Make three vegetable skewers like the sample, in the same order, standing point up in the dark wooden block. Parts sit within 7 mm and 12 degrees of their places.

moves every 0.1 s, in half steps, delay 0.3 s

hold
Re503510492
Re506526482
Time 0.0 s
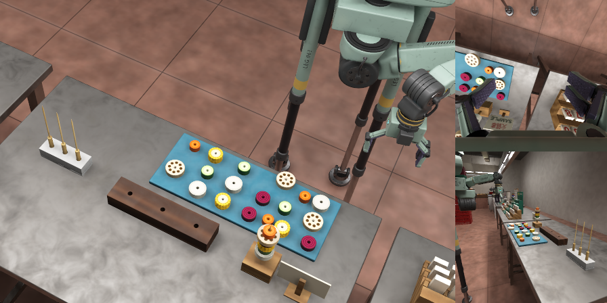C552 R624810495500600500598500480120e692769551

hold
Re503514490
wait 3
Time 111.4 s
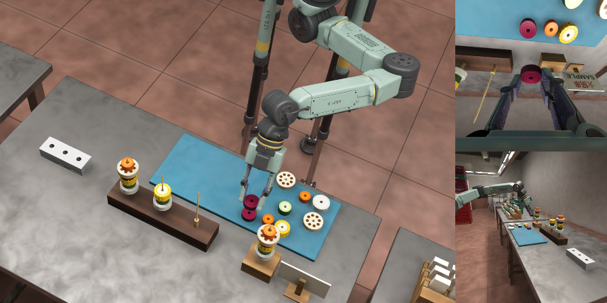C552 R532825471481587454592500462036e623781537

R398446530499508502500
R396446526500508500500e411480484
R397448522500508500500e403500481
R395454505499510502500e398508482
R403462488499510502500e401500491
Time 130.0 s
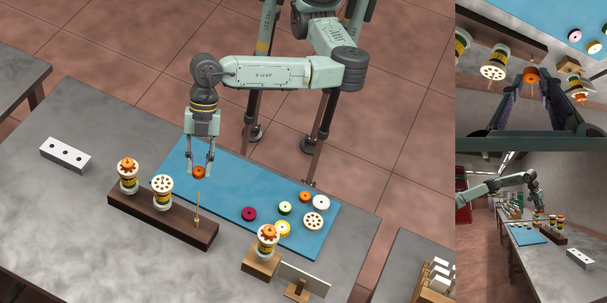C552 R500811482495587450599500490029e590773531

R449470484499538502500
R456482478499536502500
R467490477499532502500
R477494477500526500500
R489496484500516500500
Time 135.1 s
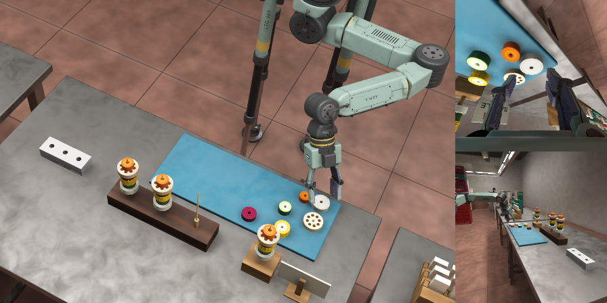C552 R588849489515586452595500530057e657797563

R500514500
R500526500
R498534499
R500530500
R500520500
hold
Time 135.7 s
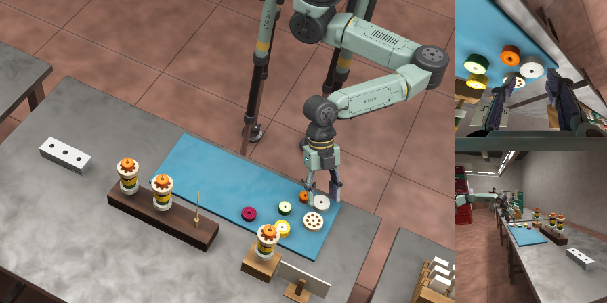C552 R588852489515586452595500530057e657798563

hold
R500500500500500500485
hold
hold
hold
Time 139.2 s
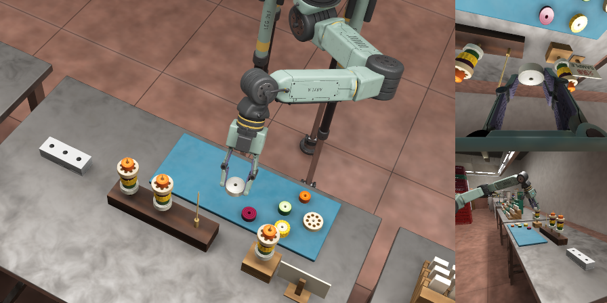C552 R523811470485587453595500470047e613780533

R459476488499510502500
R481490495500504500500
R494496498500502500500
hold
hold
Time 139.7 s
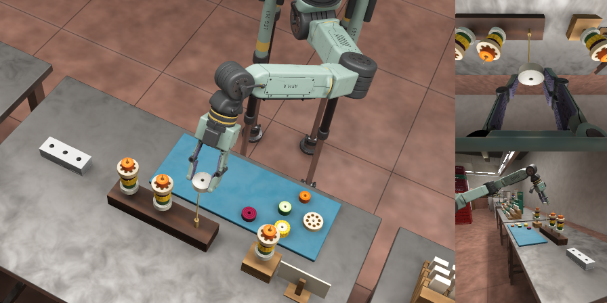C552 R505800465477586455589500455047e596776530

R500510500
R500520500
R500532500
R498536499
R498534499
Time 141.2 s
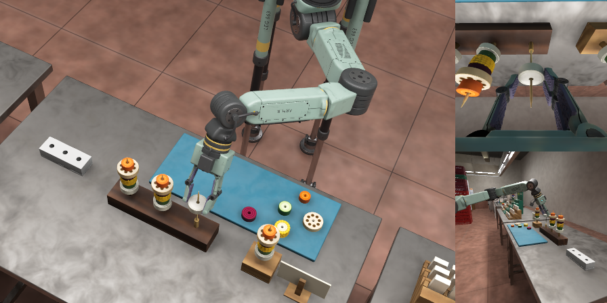C552 R504828464477586455589500454047e600791527

R500524500500500500510
R500510500500500500509
hold
hold
hold
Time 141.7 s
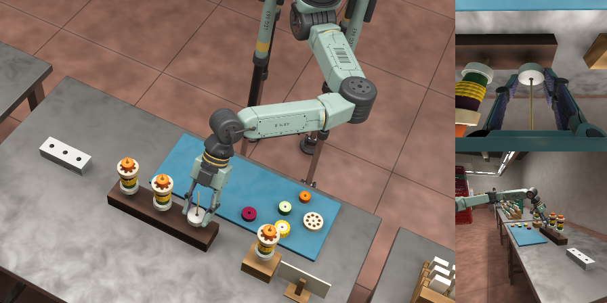C552 R504839465477586455589500454047e601795527

hold
hold
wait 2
R502500507
R507498513
R512498524
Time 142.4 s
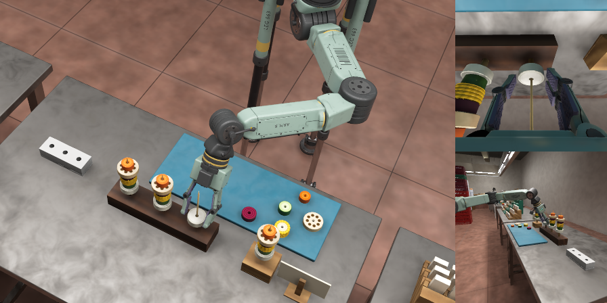C552 R504840465477586455589500454056e601796527

R521498532500500500497
R547500537500496500500
R579504536502490501496e578508523
R601508533502490501500
R610512527501492498500
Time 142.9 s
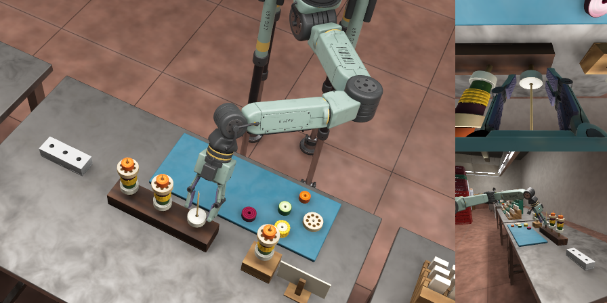C552 R507840470477586455589500454055e605795528

R608512523501494498500
R610512522501494498496
R614512520502492501500
R611514520503492500497e586518562
R607518519501492498500
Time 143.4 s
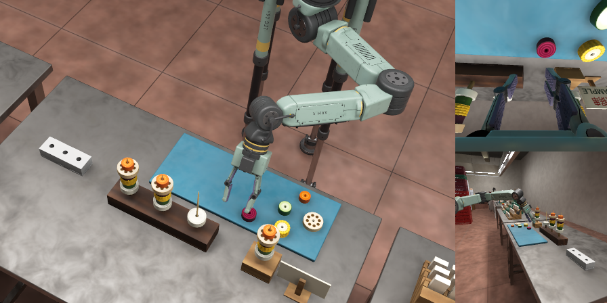C552 R536842478480586453592500461049e632797539

R598522518501492498500
R571524512500492500500
R544524509500494500500
R516516505501496498500
R507506501501498498497
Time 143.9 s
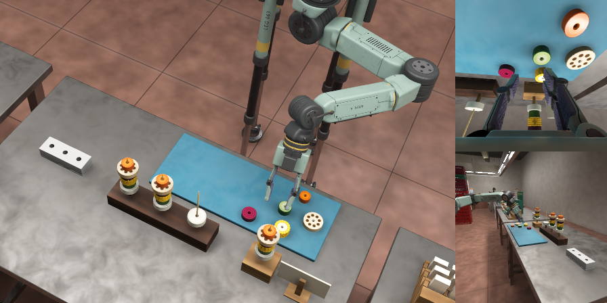C552 R560846483483586452594500467046e648800552

hold
R500498500500500500497
hold
R500500500
hold
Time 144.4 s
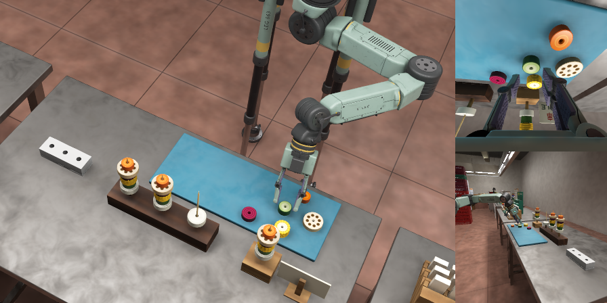C552 R563849484485587452595500469043e652801556

hold
R498512499
R498526499
R500534500
R502532501
R500520500
hold
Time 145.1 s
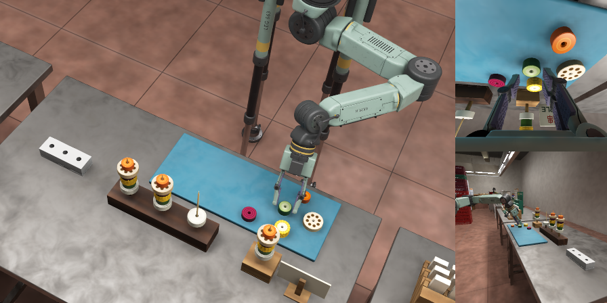C552 R563853483485587452595500469043e652803556

hold
R500498500500500500487
hold
hold
hold
hold
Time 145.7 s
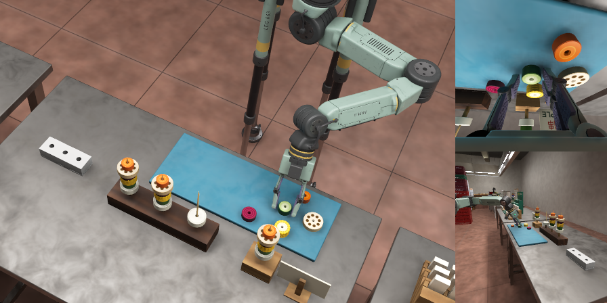C552 R563855483484587452595500469040e652805556

hold
R500484500
R496464499
R475440496500504500500e483474482
R449428491500506500500e464466465
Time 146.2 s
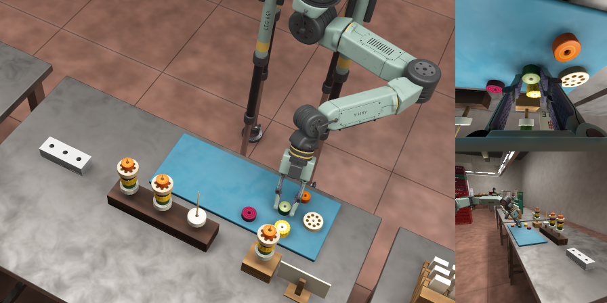C552 R563855483485587452595500469032e652804556

R430422486500506500500e448460452
R420426486500506500500
R417428486500506500500
R415428485500506500500
R418430485500506500500
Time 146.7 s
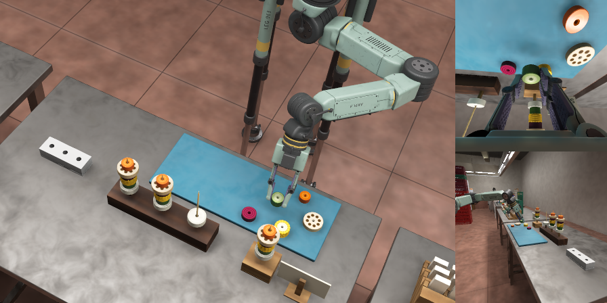C552 R552839481483587453594500466032e642795547

R418430485500506500500
R415428485499506502500
R414428484499506502500
R415432479499506502500
R415434472497506500500
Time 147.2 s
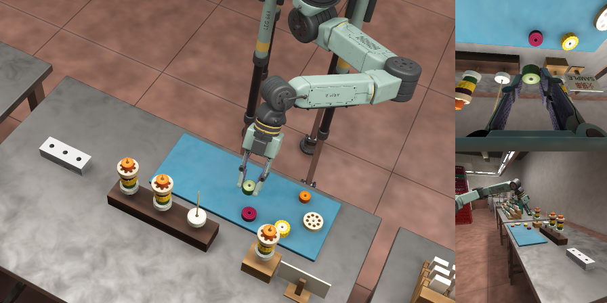C552 R531821477481587455592500461032e623784537

R421444464498506499500
R426452455500506500500
R446470456499506502500
R470488464
R489498479
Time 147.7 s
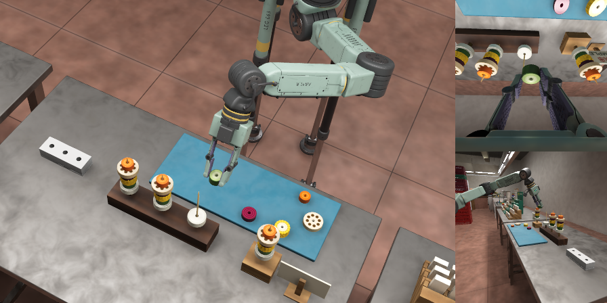C552 R510804470478587456590500456032e600776531

hold
hold
hold
R500518500
R500536500
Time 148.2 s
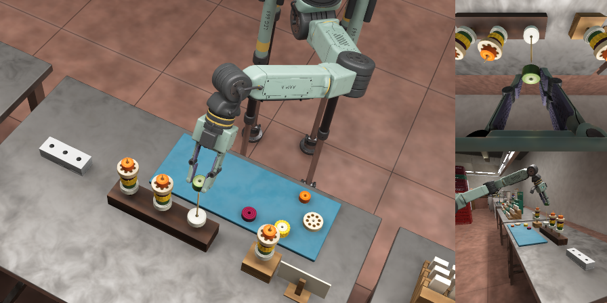C552 R504802464477587456589500454032e595776530

R500540500
R500536500
R500538500e508526493
R500548500
R500558500
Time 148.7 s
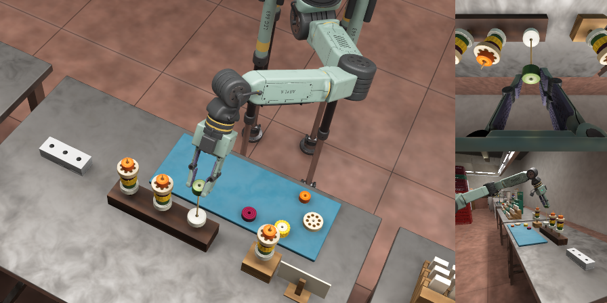C552 R504808464477586455589500454032e597779529

R500564500
R499568502
R499566502
R500558500
R500550500
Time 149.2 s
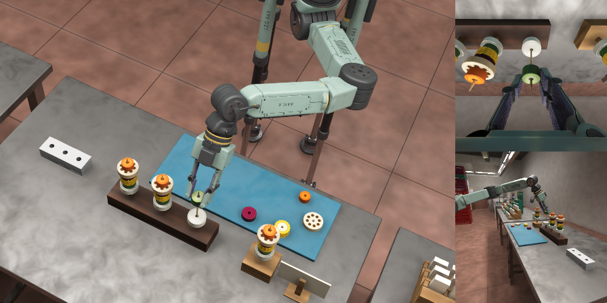C552 R504820464477586455589500454032e599785528

R500536500
R500524500500500500512
hold
hold
hold
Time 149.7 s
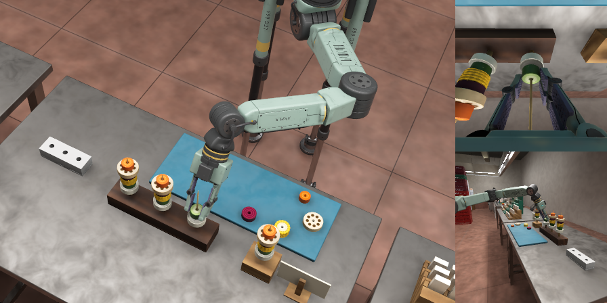C552 R503834464477586455589500454032e600792527

R500500500
hold
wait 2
R504500505
R507500513
R513498523
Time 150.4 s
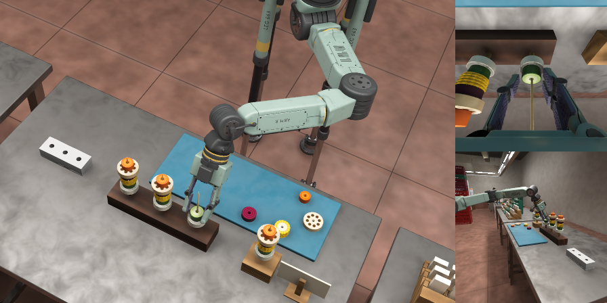C552 R503835464477586455589500454044e600792527

R520496533
R546502538500496500500
R573510536500492500503
R594518520501490498500e583512527
R602524503503490500500
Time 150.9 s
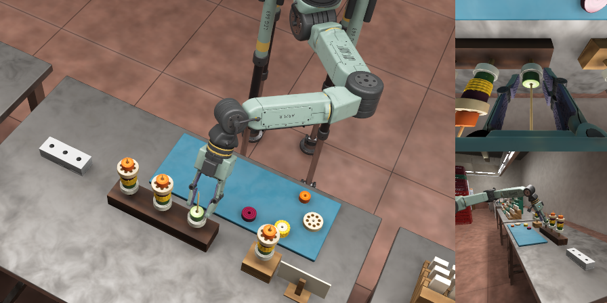C552 R507835470477586455589500454044e604791528

R607530489503492500500
R606532484501492498500
R605530482501492498500
R603530481500492500503
R599528480500492500500
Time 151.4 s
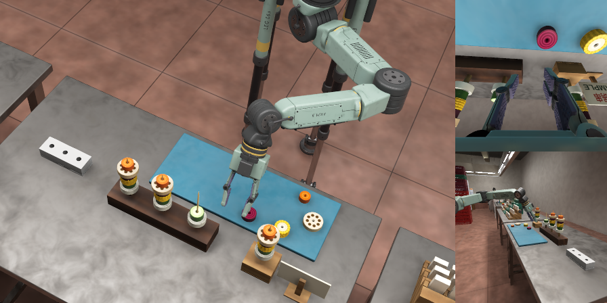C552 R534841472481586453593500462047e628795537

R592526483500492500500e552522538
R571520487501494498500e539520528
R547514491
R522506494500498500500
hold
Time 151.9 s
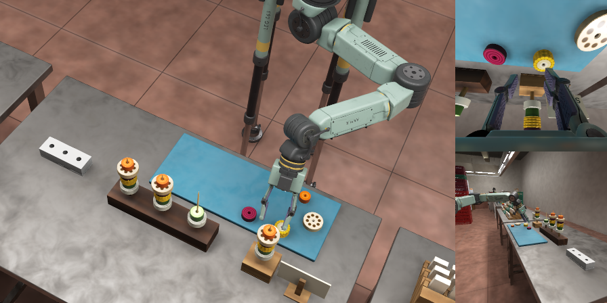C552 R557848468484586453595500468050e643800547

hold
hold
hold
R499514502
R499526502
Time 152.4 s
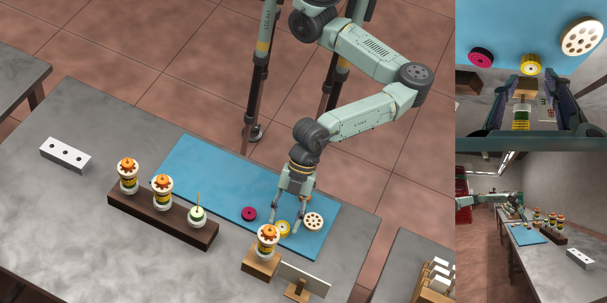C552 R560849467484586452595500469050e644801548

R499534502
R500530500
R500520500
hold
hold
R500500500500500500486
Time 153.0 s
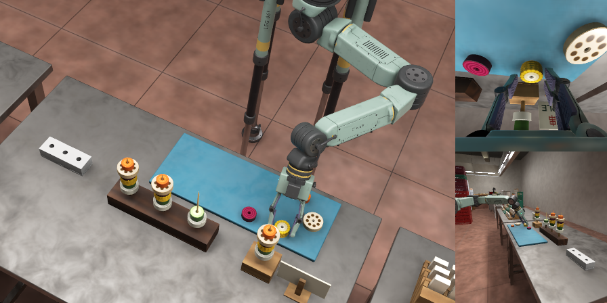C552 R560855467484587452595500469050e644804548

hold
hold
hold
hold
hold
